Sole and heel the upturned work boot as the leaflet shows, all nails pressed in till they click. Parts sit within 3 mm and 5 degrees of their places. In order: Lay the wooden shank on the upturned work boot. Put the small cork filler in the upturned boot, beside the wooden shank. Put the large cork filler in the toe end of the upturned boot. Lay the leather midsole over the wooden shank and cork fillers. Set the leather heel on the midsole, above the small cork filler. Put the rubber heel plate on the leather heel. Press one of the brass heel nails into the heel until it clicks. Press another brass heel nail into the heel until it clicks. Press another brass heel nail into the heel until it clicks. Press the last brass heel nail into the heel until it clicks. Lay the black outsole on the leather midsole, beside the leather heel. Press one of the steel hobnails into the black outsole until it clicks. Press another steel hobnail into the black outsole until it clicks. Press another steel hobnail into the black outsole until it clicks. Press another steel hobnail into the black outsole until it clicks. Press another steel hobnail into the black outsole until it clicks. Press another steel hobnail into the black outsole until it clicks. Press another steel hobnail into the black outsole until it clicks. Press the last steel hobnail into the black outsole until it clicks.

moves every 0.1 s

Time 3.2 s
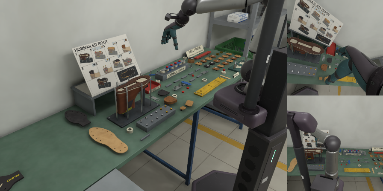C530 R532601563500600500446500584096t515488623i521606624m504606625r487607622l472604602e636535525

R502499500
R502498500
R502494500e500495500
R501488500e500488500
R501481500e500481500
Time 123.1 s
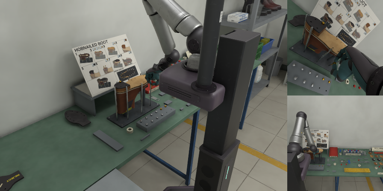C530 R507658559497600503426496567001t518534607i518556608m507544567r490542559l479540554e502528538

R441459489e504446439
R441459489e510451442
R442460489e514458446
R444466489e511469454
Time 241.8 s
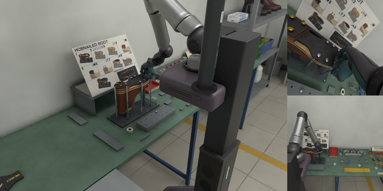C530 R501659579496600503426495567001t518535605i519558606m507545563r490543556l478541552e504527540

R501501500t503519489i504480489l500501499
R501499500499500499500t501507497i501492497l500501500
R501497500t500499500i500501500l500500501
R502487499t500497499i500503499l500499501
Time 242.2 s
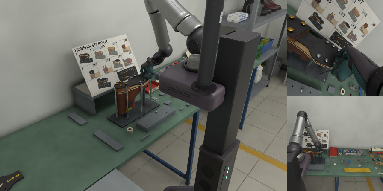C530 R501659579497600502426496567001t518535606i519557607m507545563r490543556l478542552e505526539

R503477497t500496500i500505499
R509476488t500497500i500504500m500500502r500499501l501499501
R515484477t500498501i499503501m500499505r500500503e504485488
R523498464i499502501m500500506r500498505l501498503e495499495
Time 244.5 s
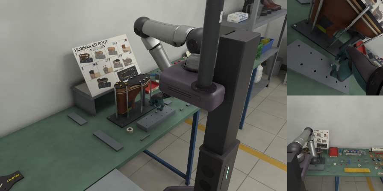C530 R516700557497600502426496567008t517530606i518564607m506544574r490540566l478539560e498575553

R500512500
R501515500
R501513500t500505500i500496500
R501509500
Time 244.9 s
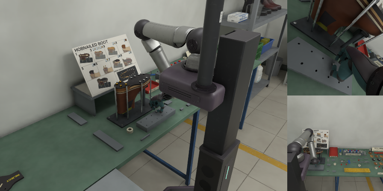C530 R516704557497600502426496567007t517531606i518563607m506544574r490540566l478539560e498579553

Ri500495500
Rt500497500i500495500
R500501500i500495500
Ri501495500
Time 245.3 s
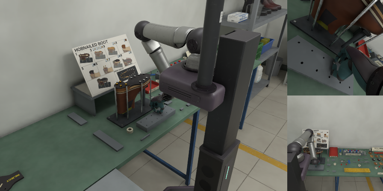C530 R516705557497600502426496567003t517532606i518557608m506544574r490540566l478539560e498580553

Ri501495500
Rt500501500i500500499
Rt500504499i500499498m500500498r500500498l501500498
Ri500498498m500500497r500500497
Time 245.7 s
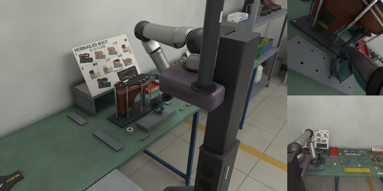C530 R516705557497600502426496567002t517532606i519556607m506544573r490540565l479539559e498580553

R501497499t501503499i501496499m500500497r500500497l501500497
R501485499m500500497r500500497
R501470500t500502499m500500497r500500497l500500498
R501451500500499500500t499501499m500500497r500500497l500500498e494455493
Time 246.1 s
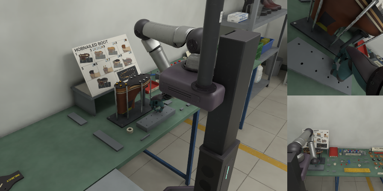C530 R516702557497600502426496567001t518533606i519556608m506544569r490540562l479539556e498576553

R501438500500498500500t499500499i500497498m500500497r500501498l500501498
R501429499500494500500
R501427500500490500500m500501500
R501426501500487500500t500502499i500497499m500500501
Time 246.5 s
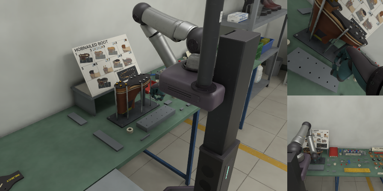C530 R516680557497600502422496562002t518533606i519555608m506544567r490541560l479540554e497555549

R499428505500486500500t500503499e514421474
R494433516500485500500i501496498e518425470
R489443530499485500500t500504498i501494497m500500499r499501499l500500499e521435472
R484459547499485500500m500501498e519457482
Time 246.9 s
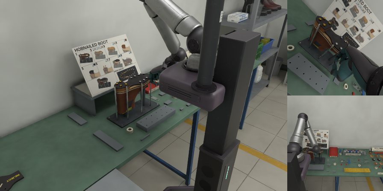C530 R514657561497600502413496549001t518533607i519555608m506544567r490541559l479540554e502530540

R480475559500486500500t500503498i501496498
R478489563500486500500t500502498m500500501
R478496559500487500500r500500501l501500501
R484504544500490500500
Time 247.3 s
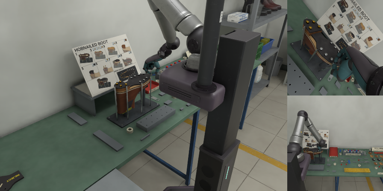C530 R506652581497600501406497534001t518534607i519555609m506544567r490542559l478540553e506526540

R490509527500493500500t500503498i501495498
R496510512
R499506504501498501500m500500499r500500499l500500499
Rt500502498i500496497
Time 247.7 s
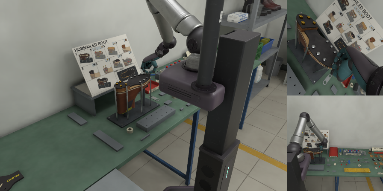C530 R504654588497600500404497528001t518534607i519555609m506544567r490541560l479540554e506530544

Rm500500501r500500501l500500501
Rr500500501
hold
hold
R500501499
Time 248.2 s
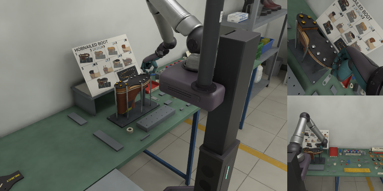C530 R504654588496600501404496527001t518534607i519556609m506544568r490541560l478540555e506530544

R500503499
R500504499
R500504499
R501503500
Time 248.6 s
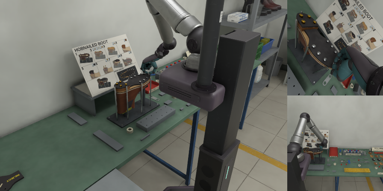C530 R503656588496600501404496528001t518534607i519556609m506544568r490541560l478540555e506531545

R501502501
hold
R501501500
hold
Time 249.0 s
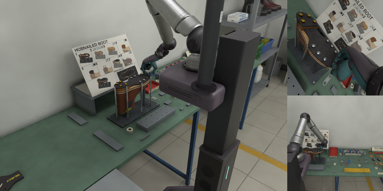C530 R503656588496600501404496527001t518534606i519556609m506544568r490541560l478540555e506532545

hold
R501501499t500507497i502490495
Rt501515492i503484490
R502503499t502523485i505477482m500500498r500500499l501500499
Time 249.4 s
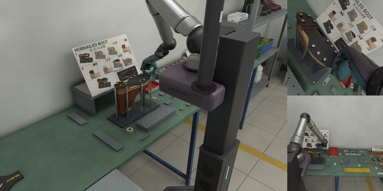C530 R503656588496600501404496527001t518534607i519556609m506544568r490541560l478540555e506532545

R502504499t503524484i505476481m500500497r500501498l500501498
R502507499t503525483i505475480r500501497
R502508499t503526482m500501498l500501498
R502510498t503526481i506475479m500501498r500501498
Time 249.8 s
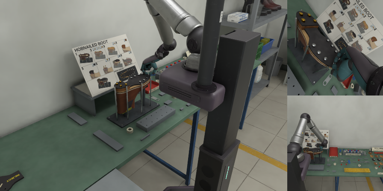C530 R503657588496600501404496527001t518534607i519556609m506544565r490542558l478541553e506532546

R502512498l500500498
R502515498
R503514498
hold
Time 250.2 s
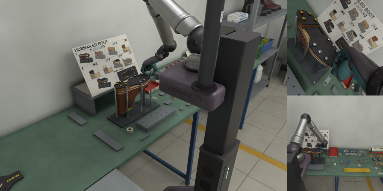C530 R503659588495600502404495527001t518535606i519557608m506545563r490543556l478541551e506534547

hold
Rt503524483i506473481m500500499r500500499
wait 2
R501507499
R501502500t502519489i504479488
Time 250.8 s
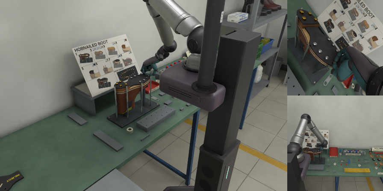C530 R504659588495600501404495528001t518535605i519557607m506545562r490543556l478541551e506534547

R501499500t501507497i502492497
R501497500500501499500t500499500i500501500
R501487499499506499500t500496501i499504500
R501475499499512499500t499500499i499501500e497478481
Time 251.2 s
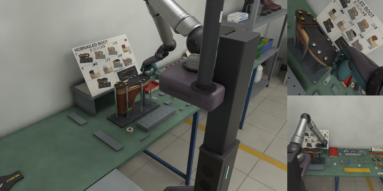C530 R504657588497600501405497531004t518533606i519559608m506545562r490543556l478541551e506533546

R499464499499518499500t500495500i499506500m500499503r500499502l500499501e498467471
R496459499500521499500t499485500i498517499m500499506r500497503l501498505
R494457500500523498500t497481509i497523509r500498506l501499504
R493457501499523498500t498481511m500500506r500499504l501498504
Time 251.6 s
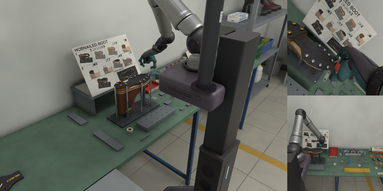C530 R502644588499600501415498552030t516517612i516579614m506544568r490540560l478540555e506521535

R493463501499520499500i499510507m500500506l501499504
R494470501499516499500t498494503r500500502
R496481500500510499500t499498501i500502501m500500503r500500502l500501503
Rr500500502l500500501
